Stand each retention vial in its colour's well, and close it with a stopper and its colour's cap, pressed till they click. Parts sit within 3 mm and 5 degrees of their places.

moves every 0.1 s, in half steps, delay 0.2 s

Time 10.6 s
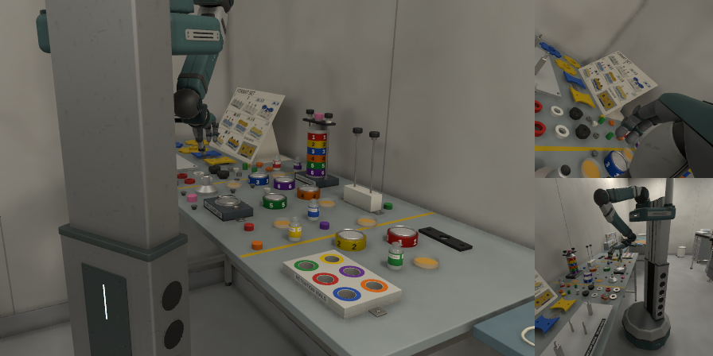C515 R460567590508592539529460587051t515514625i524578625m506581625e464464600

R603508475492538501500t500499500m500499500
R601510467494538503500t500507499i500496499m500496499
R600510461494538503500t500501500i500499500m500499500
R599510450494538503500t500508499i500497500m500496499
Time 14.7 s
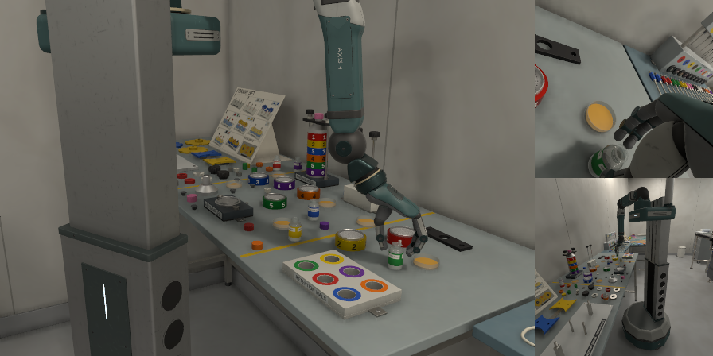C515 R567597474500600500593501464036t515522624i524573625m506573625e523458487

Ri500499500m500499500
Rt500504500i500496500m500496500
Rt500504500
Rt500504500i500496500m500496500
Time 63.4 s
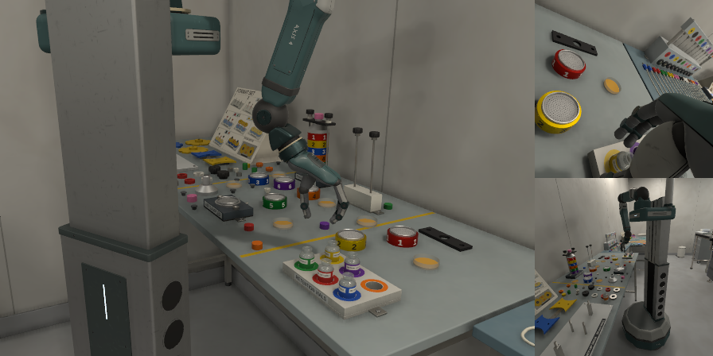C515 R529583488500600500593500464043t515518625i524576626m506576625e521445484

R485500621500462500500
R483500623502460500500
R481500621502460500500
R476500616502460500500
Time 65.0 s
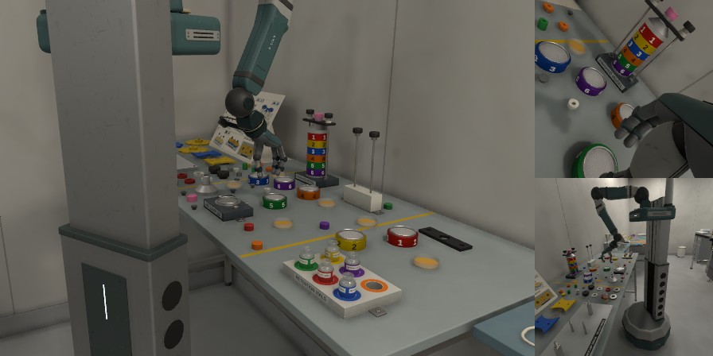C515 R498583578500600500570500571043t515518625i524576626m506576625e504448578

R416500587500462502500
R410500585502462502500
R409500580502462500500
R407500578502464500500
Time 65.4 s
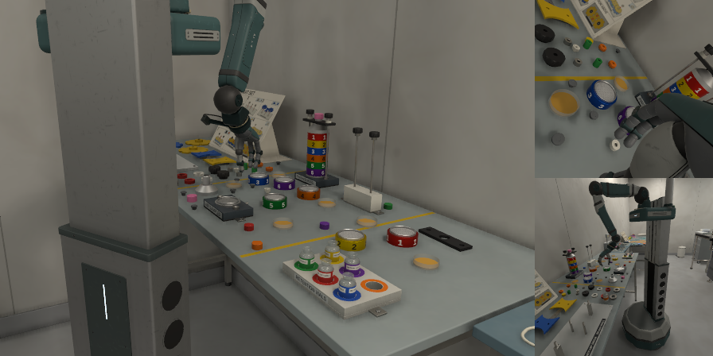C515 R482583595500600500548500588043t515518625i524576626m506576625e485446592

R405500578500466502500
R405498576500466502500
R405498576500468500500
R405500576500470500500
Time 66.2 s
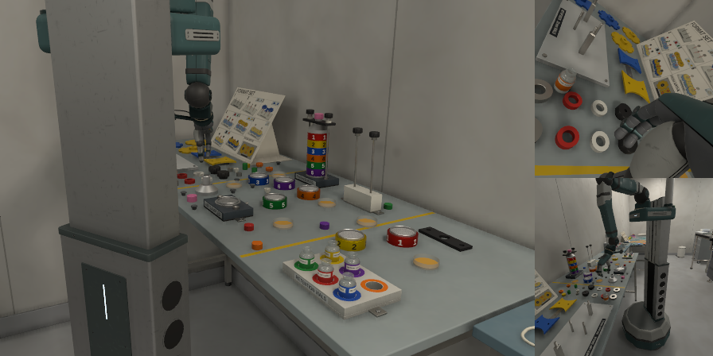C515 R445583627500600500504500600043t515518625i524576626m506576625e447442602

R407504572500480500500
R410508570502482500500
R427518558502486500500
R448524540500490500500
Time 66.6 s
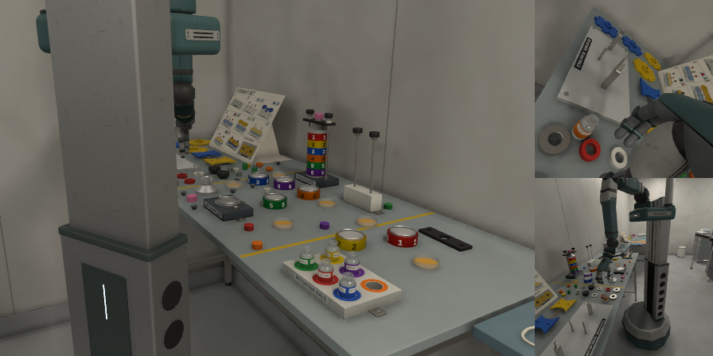C515 R429584640500600500491500600043t515518625i524576626m506576625e437443602

R472520520
hold
hold
hold
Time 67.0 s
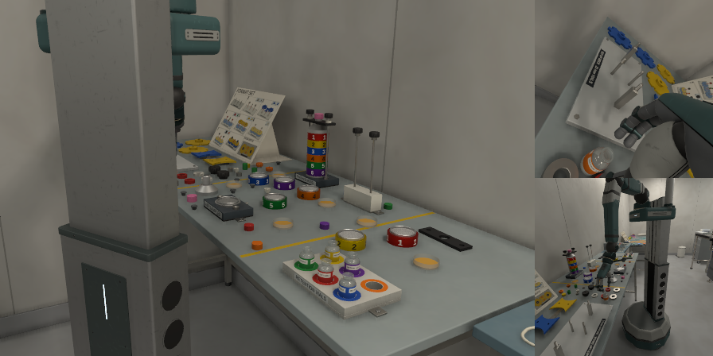C515 R419588647500600499484501599043t515518625i524576626m506576625e430449602

hold
R499514508
R499528514t500504500i500496500m500496500
R499540510t500506499i500497499m500498499
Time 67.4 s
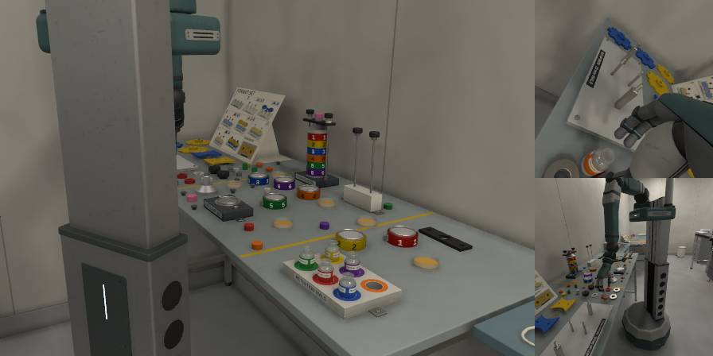C515 R419588648500600500484500599043t515518625i524576626m506576625e430450602

R500542504t500503500i500497500m500497500
R500538498t500504500i500498500m500499500
R500526498t500499500i500501500m500501500
R500514500t500499500i500499500m500499500
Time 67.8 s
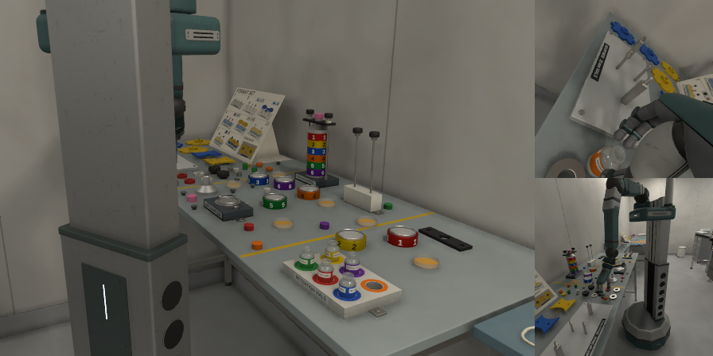C515 R419597649500600499484501599035t515522624i524572625m506573625e430458602

Rt500499500
Ri500499500
Rt500505500i500495500m500496500
Rm500496500
Rt500505500i500495500m500496500
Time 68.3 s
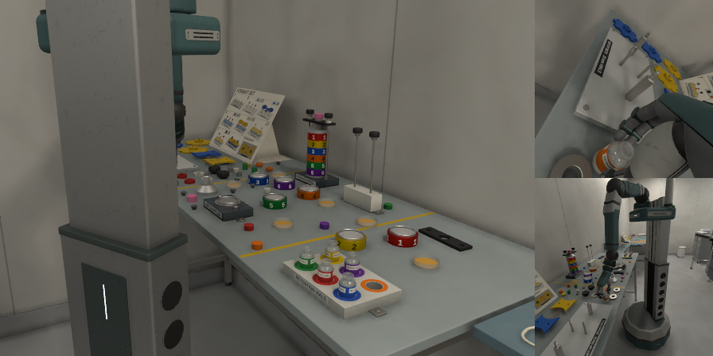C515 R419598649500600500484500599035t515522624i524572625m506572625e430460602

Rt500504500i500495500m500496500
Rt500499500i500499500m500496500
Rt500499500m500495500
Rt500504499i499498499m500500499
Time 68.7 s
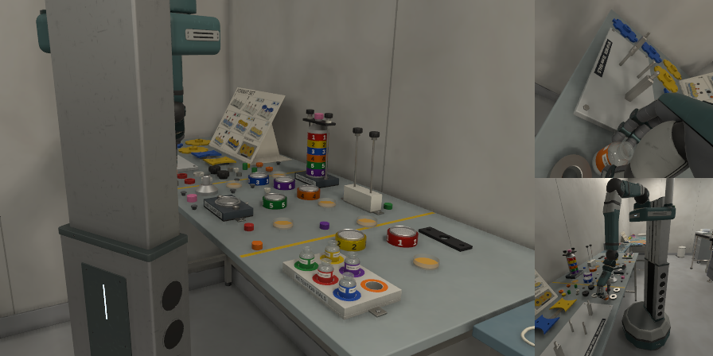C515 R419598649500600500484500599025t515526625i524566626m506567625e430460602

Rt501510498i499495499m500499499
Rt500509498i500497499m500500499
Ri500496499m500498499
hold
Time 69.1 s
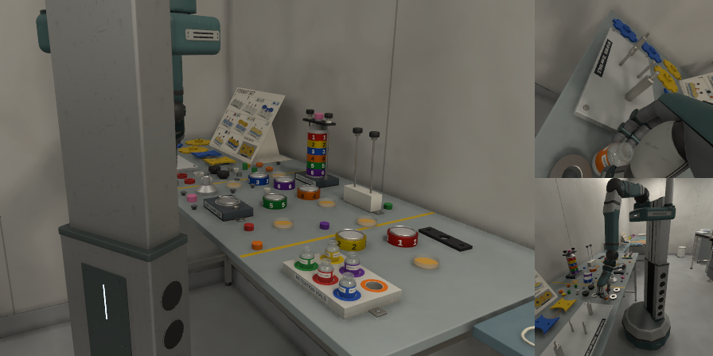C515 R419598649500600500484500599024t515527624i524566625m506566625e430460602

Ri499495499m500497499
Rt501507498
R500494500t501508498
R500470500
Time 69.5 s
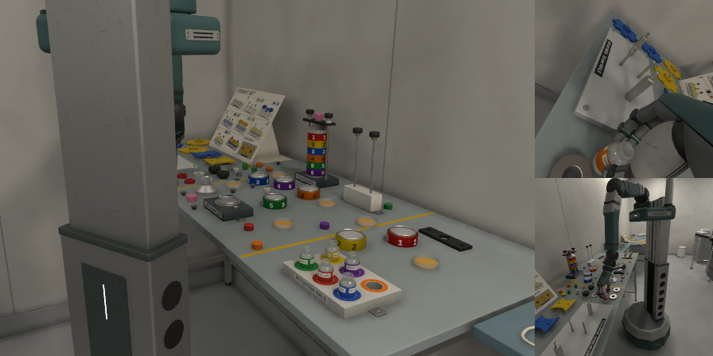C515 R419598649500600500484500599024t515527624i524566625m506567625e430460602

R504440496m500497499
R520418482500504500500
R537414465500508500500t501509498i499494499m500496499
R559436445500512500500t502510498
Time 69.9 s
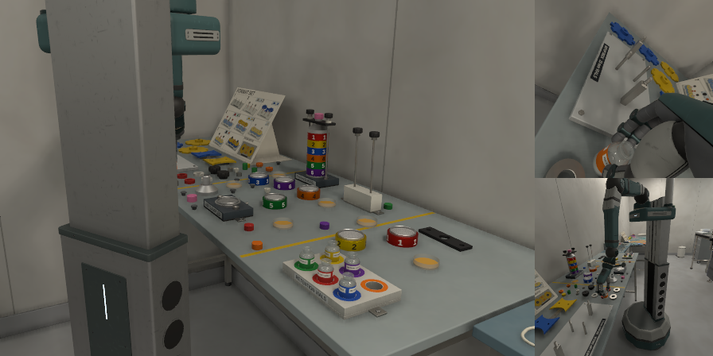C515 R419592649500600500484500599024t515527624i524566625m506566625e430454602

R574462432500516500500
R585486423498518500500i499494498
R587496421498520500500t501510498
R589500419500522500500
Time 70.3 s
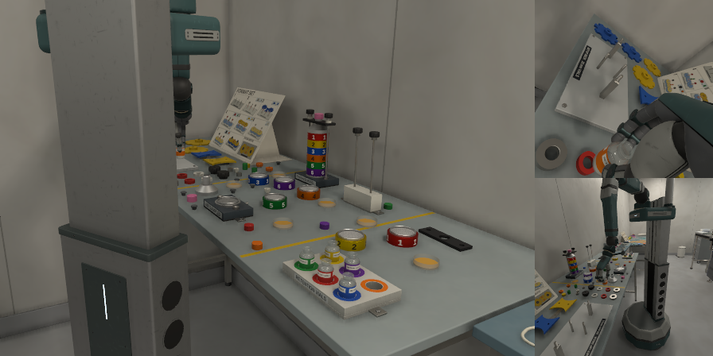C515 R432578637500600501494499600023t516528624i524566626m506566625e440438601

R589500419500524500500
R589502421500524500500
R591502422498526500500
R591502422498530500500
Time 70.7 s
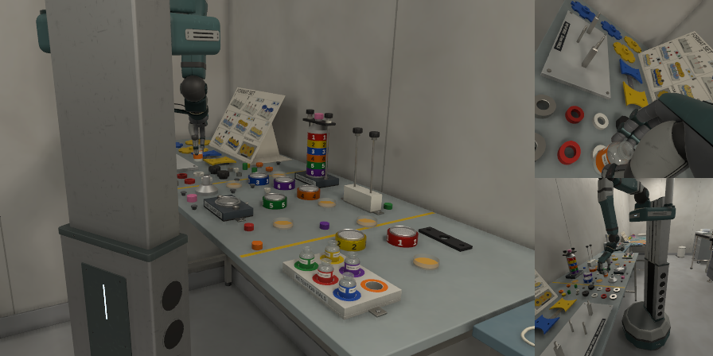C515 R449578621499600501510500599023t516528624i524566625m506566625e453438601

R591500420500532500500
R590500417500532498500
R590500417500534498500
R588500417500536500500
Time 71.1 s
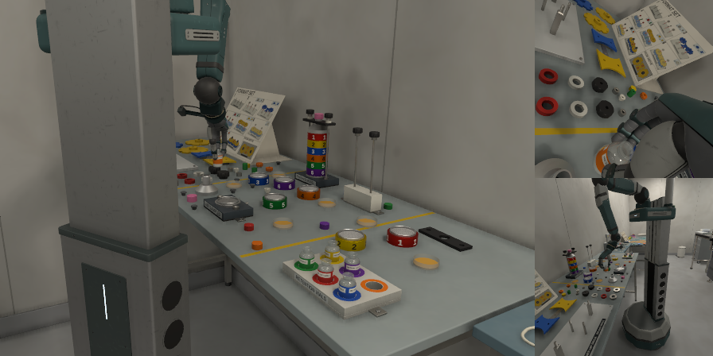C515 R467578605499600500531500595023t516528624i524566625m506566625e471441597

R586500415498538500500
R584500413498540500500
R580500413500540500500
R574500412500540498500
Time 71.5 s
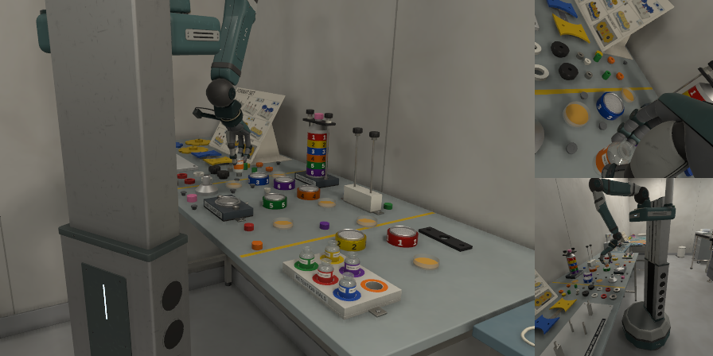C515 R482578590500600500552500586023t516528624i524566625m506566625e487443590

R570502412500540498500
R566502411498540500500
R564500411498540500500
R560498409498540500500
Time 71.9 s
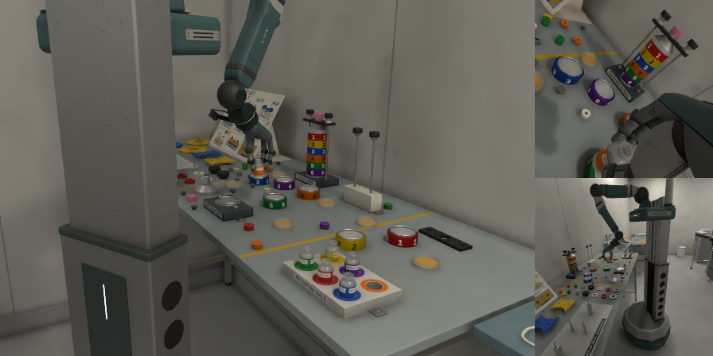C515 R498579571500600501576500565023t516528624i524566625m506566625e509446571

R556500407498540498500
R554500406498538498500
R553500404498540498500
R551500402500540500500
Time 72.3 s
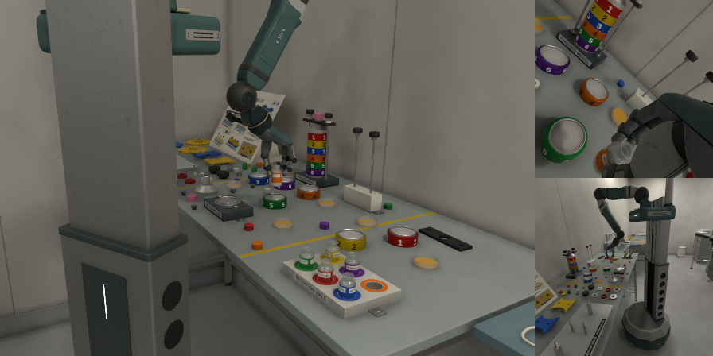C515 R510579552500600500591500541023t516528624i524566625m506566625e522446550

R547500398500540500500
R545500394498540500500
R544500389498538500500
R542500389498538500500
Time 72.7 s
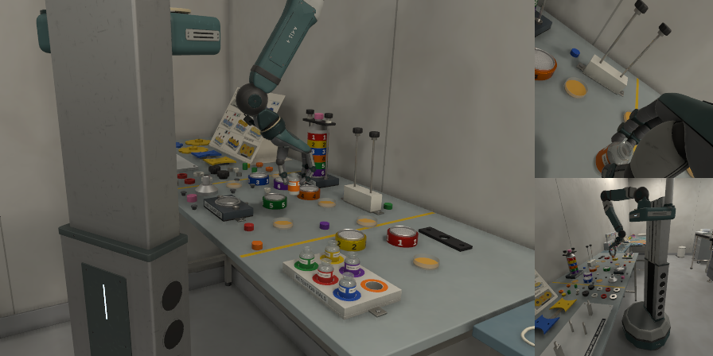C515 R519579536500600501598500517023t516528624i524566625m506566625e527445533

R538498387500538500500
R536498385500536500500
R534500383498534500500
R534500385498532500500
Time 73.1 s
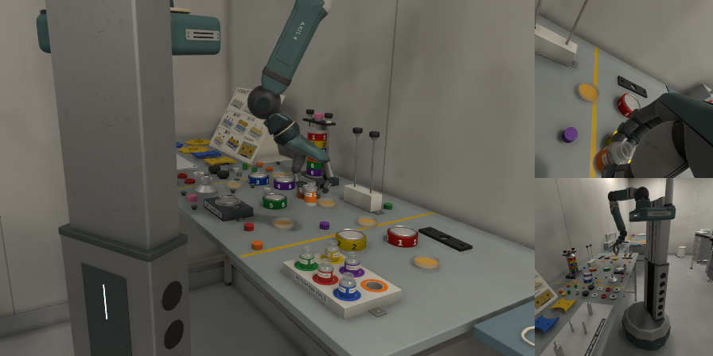C515 R529579511500600501599501487023t516528624i524566625m506566625e527441504

R534500385498530500500
R532498384498528500500
R532500384498526500500
R532500384498524500500
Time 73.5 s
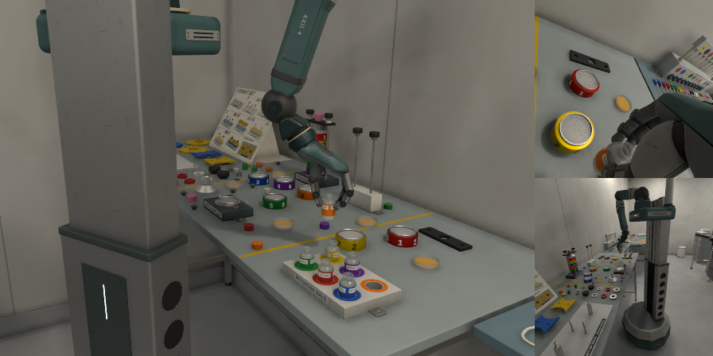C515 R536579488500600500594500465023t516528624i524566625m506566625e521439487

R534500385500522500500
R534502387500520500500
R532508388498518500500
R527530398498516500500t500510498
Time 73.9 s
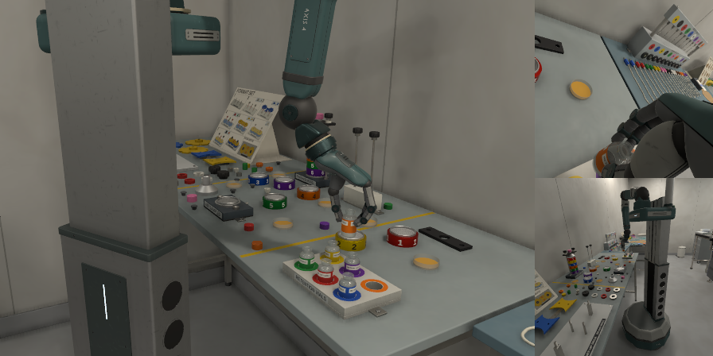C515 R543579465500600501586501450023t516528624i524566625m506566625e515438475

R521550418500512500500
R512558449500508500500
R506550478
R500530496
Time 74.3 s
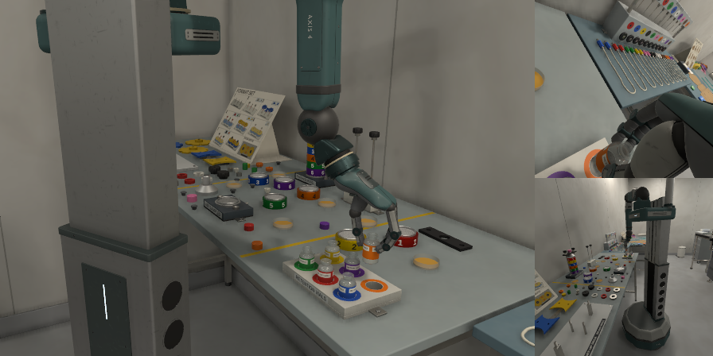C515 R548585447499600501581501442023t515528624i524566625m506566625e512444468

R498510500
hold
hold
hold
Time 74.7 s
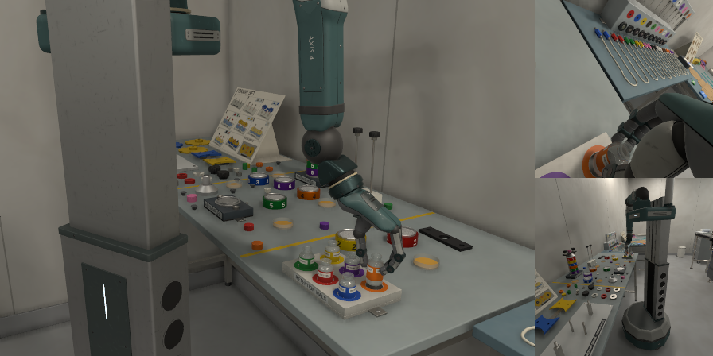C515 R549591444500600500580501441023t515528624i524566625m506566625e512452467

hold
hold
R502498500
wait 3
R500512502
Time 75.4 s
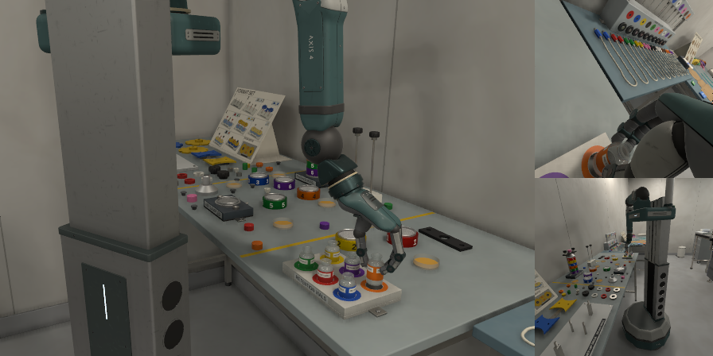C515 R549591444500600500580500441023t515528624i524566625m506566625e512451467

R500524502
R500532500
R500528500t501507498i499495499m500497499
R500518500t500503500i500498500m500499500
Rt500499500i500501500m500501500
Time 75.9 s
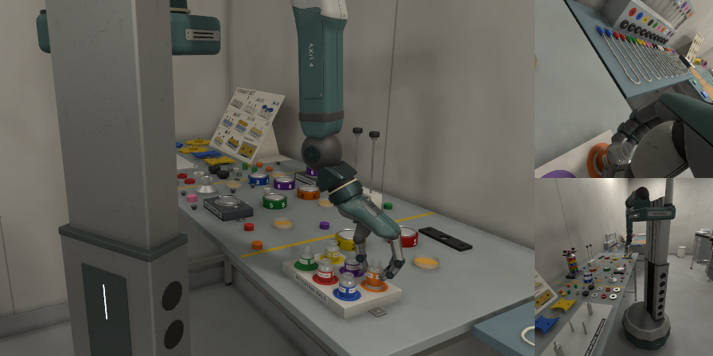C515 R549596444500600500580501441023t515528624i524566625m506566625e512457467

Rt500497500i500504500m500504500
Rt500495500i500506500m500506500
Rt500495500i500505500m500505500
Rt500497500m500502500
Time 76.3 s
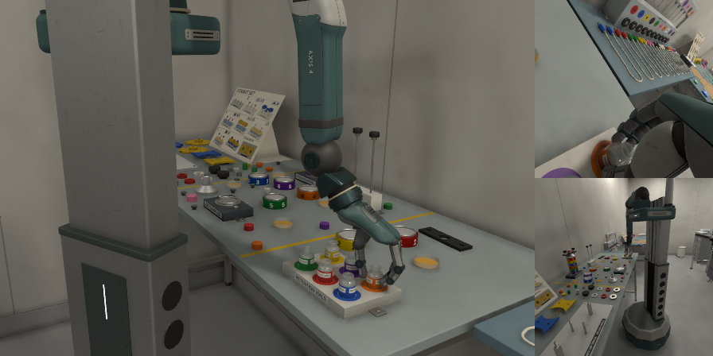C515 R549597444500600500580500441027t515525625i524567625m506568625e512458467

hold
hold
hold
R498470502
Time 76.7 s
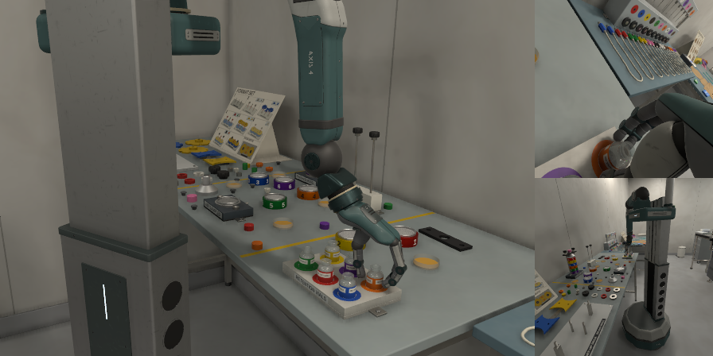C515 R549597444500600500580500441036t515521625i524572625m506572625e512458467

R497440510t501502500i500499500
R489430539498494498500t501506499i500498500m500499500
R478440572498488500500t500503500i500497500m500497500
R469462598500484500500t500504500m500499500
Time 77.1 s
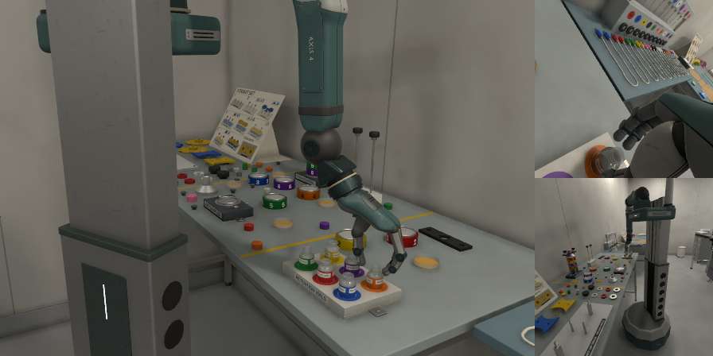C515 R549590446500600500581500441034t515522625i524572625m506572625e512452467

R468484610500482500500t500499500m500498500
R466496615500480500500t500499500
R468500616500478500500
R468502616500476500500
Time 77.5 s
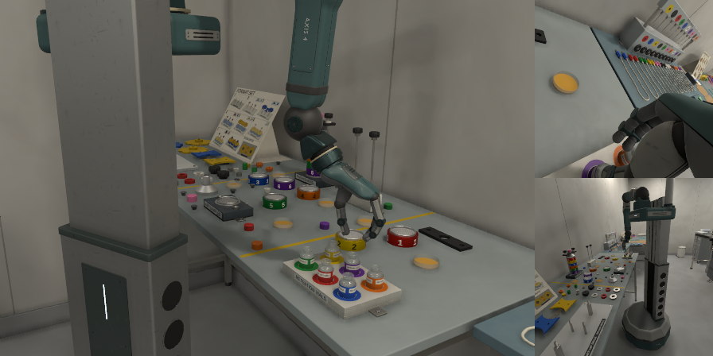C515 R543583465501600499587499451029t515526624i524569625m506570625e516442474

R466502615502476500500
R466500615502474500500
R468500616500470500500
R468500618500468498500
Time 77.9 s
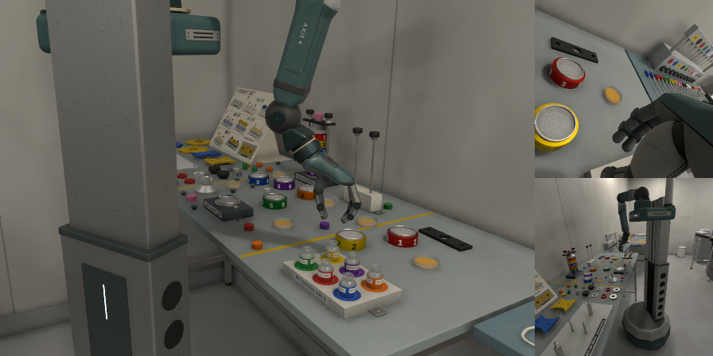C515 R535583491501600500595499468029t515525624i524569625m506569625e524444491

R466500617500466498500
R466500615502466500500
R466502615502464500500
R466502613502462500500
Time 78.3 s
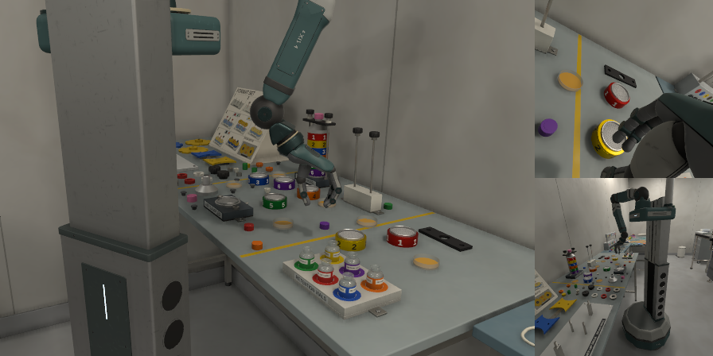C515 R528583514502600499600498492029t515525624i524569625m506569625e528448510

R464500613500460498500
R460500611500460498500
R458500609502460500500
R459500607502460500500
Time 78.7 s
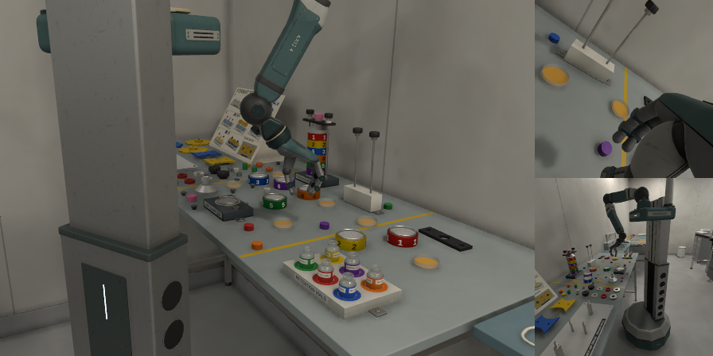C515 R520583536503600500598497520029t515525624i524569625m506569625e527450534

R457500605502460500500
R453500602502460500500
R449500602502460500500
R443500599502460500500
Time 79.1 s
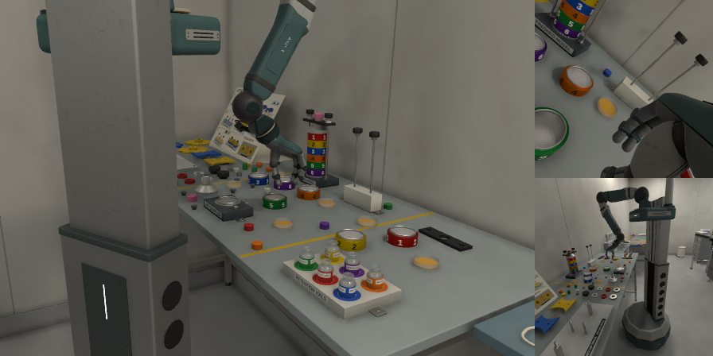C515 R512583557503600501589497546029t515525624i524569625m506569625e519451557

R437500597502460500500
R432500594502460500500
R424500590502460500500
R417500581502460500500
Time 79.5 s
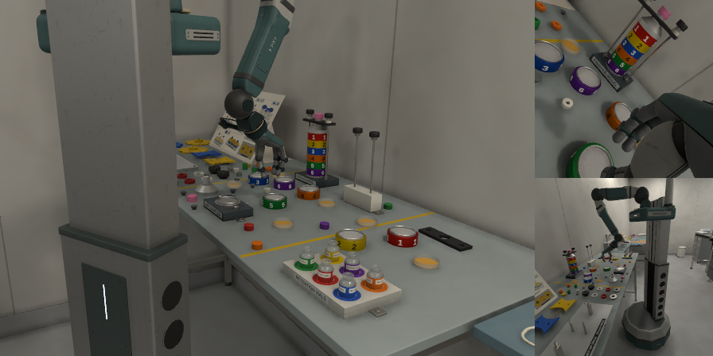C515 R500583577503600502572497569029t515525624i524569625m506569625e505450576

R411504575502460500500
R411518573502462500500
R416536567502466500500
R440550547502476500500
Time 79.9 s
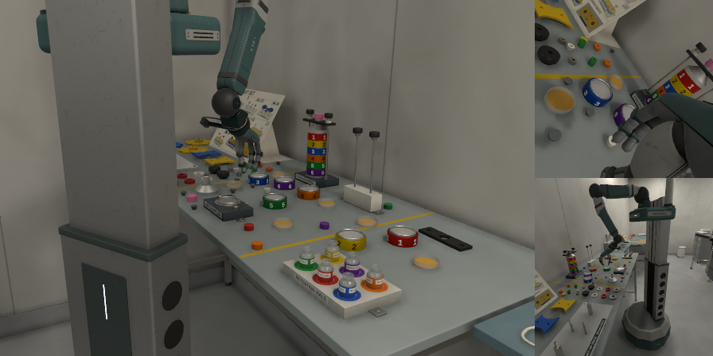C515 R485584590503600503553496585029t515525624i524569625m506569625e491450588

R466552525500488500500
R487536509500496502500
R496514504
hold
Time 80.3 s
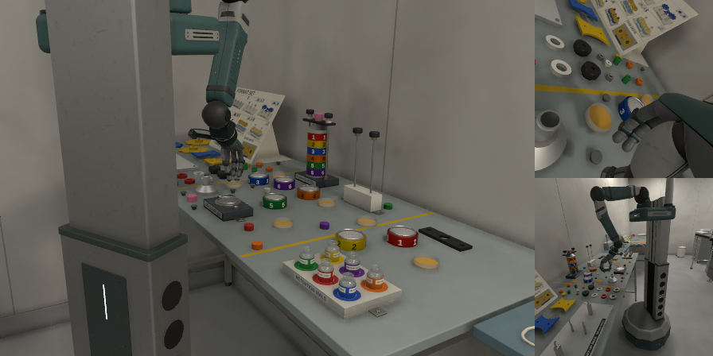C515 R475594599502600504540496592029t515525624i524569625m506569625e477459596

hold
R501522510t500503500i500497500m500497500
R502544518500498500500t500504500i500498500m500499500
R503550514t500503500i500497500m500498500
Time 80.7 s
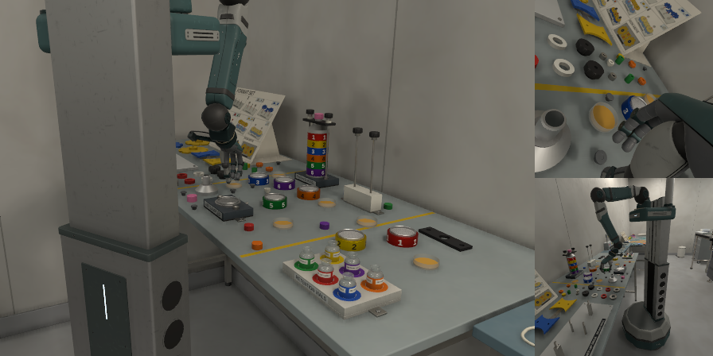C515 R474594599501600504540496592029t515525624i524569625m506569625e477459596

R501540508t500503500
R500524502t500499500i500499500m500501500
Rt500499500m500499500
Rt500499500
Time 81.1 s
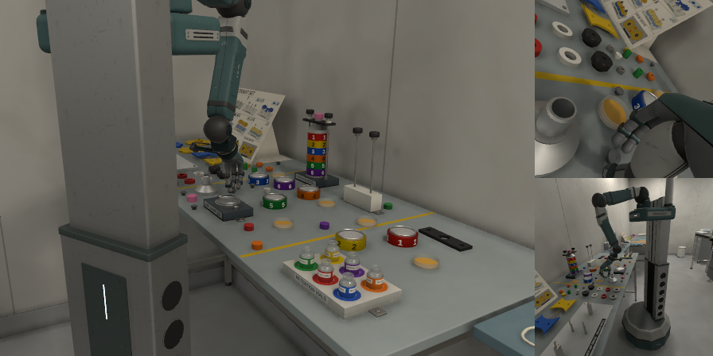C515 R475604602501600504539496592022t515529624i524566625m506566625e476467595

Rt500505500i500495500m500496500
Rt500505500m500496500
Rt500505500i500495500m500496500
Rt500504500i500494500m500496500
Rt500502500i500494500m500496500
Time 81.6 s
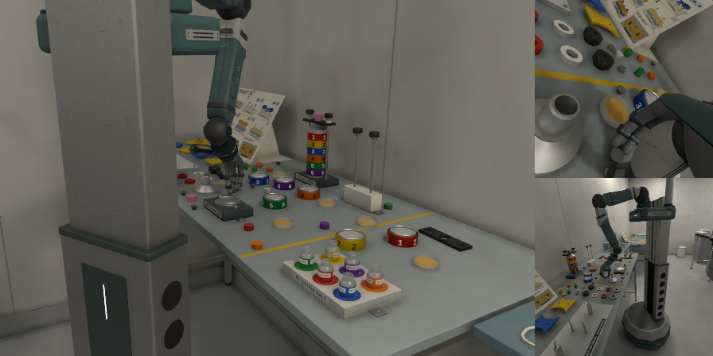C515 R475604602501600504539496592017t515531624i524562626m506564625e476468595

Rt500501500i500498500m500501500
Rt500505498i499498498m500499499
Rt501510497i499497498m500498499
Rt501512496i499495498m500496498
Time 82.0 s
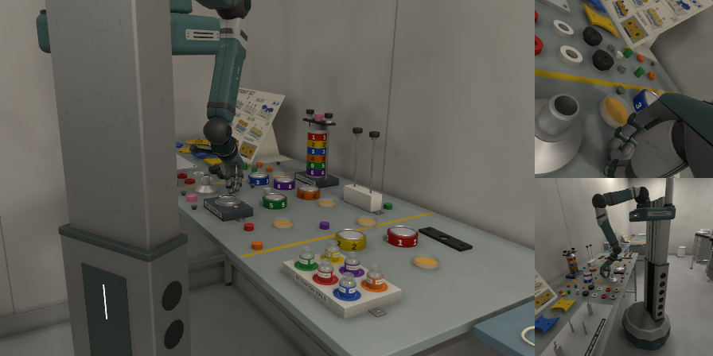C515 R475604602501600504539496592013t515532625i525559626m506561625e476468595

Rt501510497
Ri498494498m500495498
hold
hold
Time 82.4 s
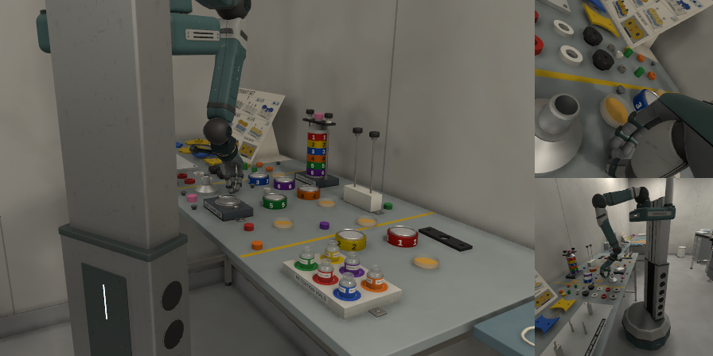C515 R475604602501600504539496592011t515534624i525559625m506561625e476468595

R502470500
R502440498
R513416487500506500500
R527410470500512500500
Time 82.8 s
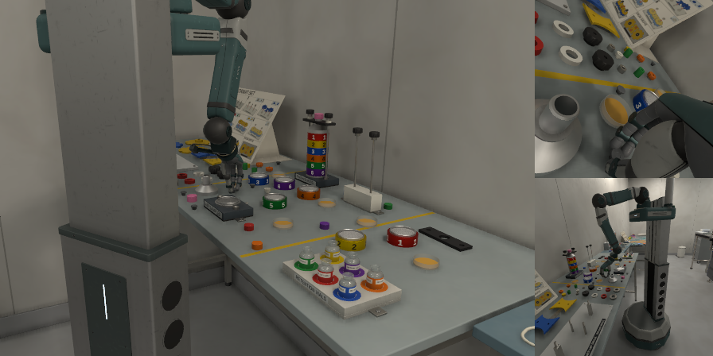C515 R475602602501600504539496592011t515534624i524559625m507561625e476466596

R549428448500522500500
R564454429500530500500
R575478420500536500500
R576492416500538500500
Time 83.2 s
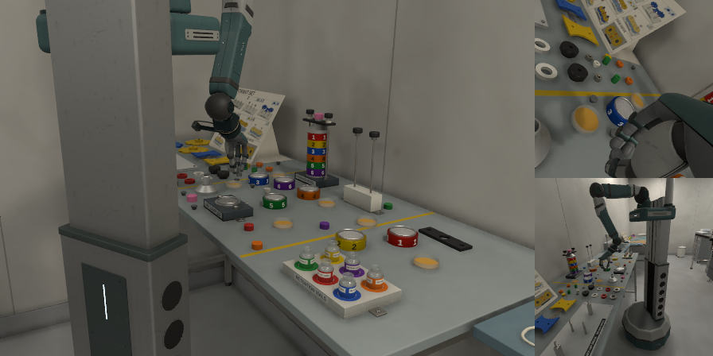C515 R481585594502600504549496587011t515534624i524559625m507561625e487450591

R576500414500538500500
R572502414500538498500
R570502412500538498500
R568500412498538500500
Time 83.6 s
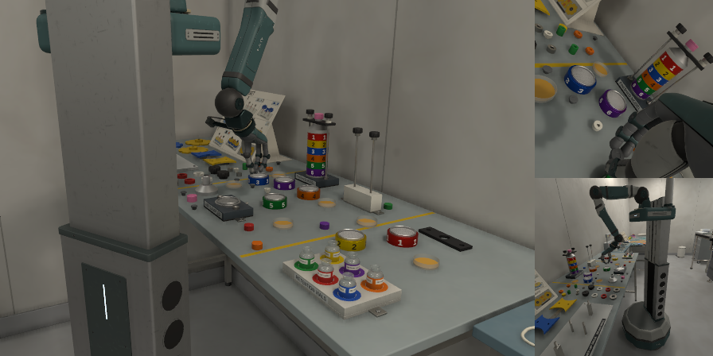C515 R494583580502600504568496574011t515534624i524559625m507561625e501451581

R562500409498538500500
R558500407500538500500
R553500404500540500500
R551500402500540500500
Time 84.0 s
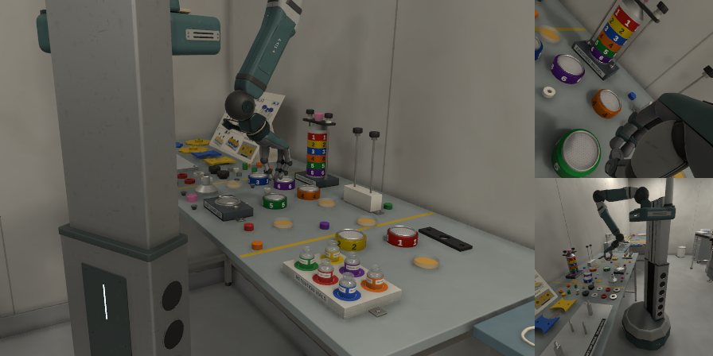C515 R509583560503600502587496550011t515534624i524559625m507561625e519452558

R545500400498538500500
R539500397498538500500
R533500394498538498500
R527500392500538498500
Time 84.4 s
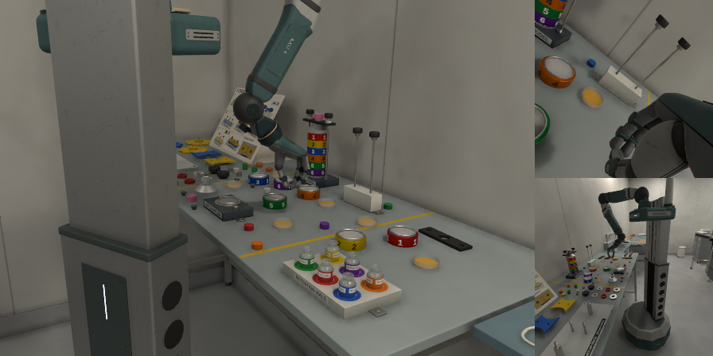C515 R519583541504600501597496524011t515534624i524559625m507561625e527451536

R518500391500538500500
R512498389500538500500
R504498388498538500500
R496500385498538500500
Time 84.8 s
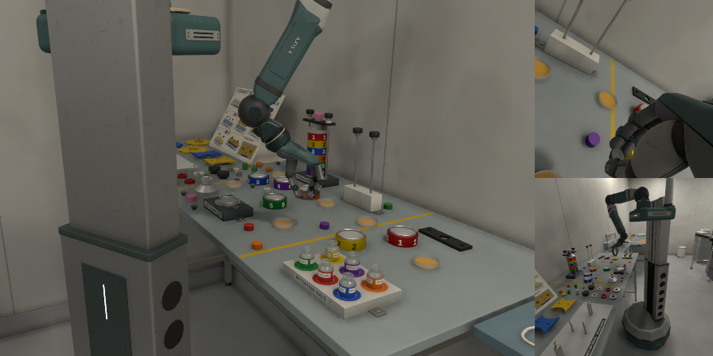C515 R524583519504600501600496497011t515534624i524559625m507561625e529451512

R490500385498540500500
R488500385500540500500
R486500384500538500500
R486502384498536500500
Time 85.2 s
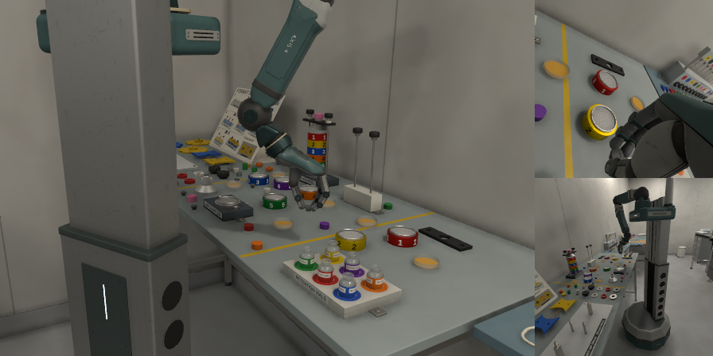C515 R523583497504600499595496469011t515534624i524559625m507561625e524450489

R486506386498534500500
R487510394498530500500
R489516421500522500500
R492522451500512502500
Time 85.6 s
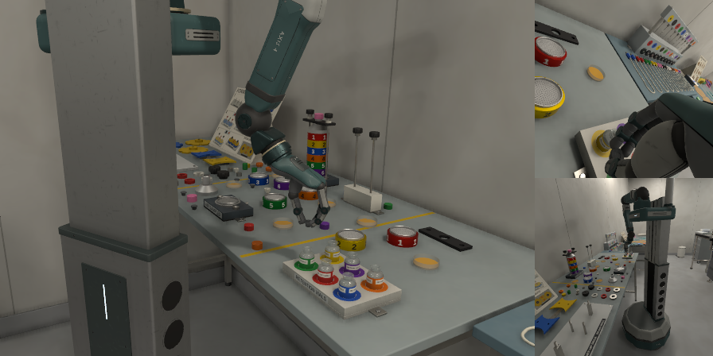C515 R521584474504600498584496446011t515534624i524559625m507561625e515449471

R496516478500506502500
R497506492498502500500
R498500498
hold
